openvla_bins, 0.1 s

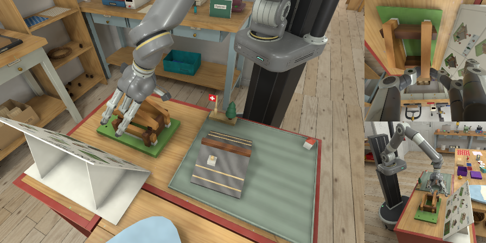R -169 -48 703, -35 53 77, -47 62 -63, 14, tips 0 -20 175, 30 104 173, 0 17 177, -30 99 175. Camera 633, -5 -70 -71

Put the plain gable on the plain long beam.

125 130 131 128 128 128 0 128 128 128 128 128 128 128 128 128 128 128 128
